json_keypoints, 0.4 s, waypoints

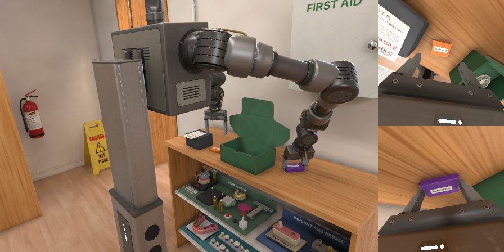R 548 -258 21, 26 36 -90, -81 59 0, 85. L 461 149 116, 0 0 -100, 39 -92 0, 94. Base. Camera -455 -799 582, 58 75 -31, 78 -63 -7
{"right": {"points": [517.7, -300.4, 129.2, 590.7, -288.5, 21.2, 506.1, -226.9, 21.5]}, "left": {"points": [461.6, 149.4, 235.6, 483.8, 96.9, 115.6, 439.2, 201.4, 115.5]}, "base": [0.0, 0.0, 0.000]}

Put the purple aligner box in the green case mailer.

{"right": {"points": [516.8, -300.4, 147.0, 588.7, -287.8, 39.0, 506.6, -227.9, 39.2]}}
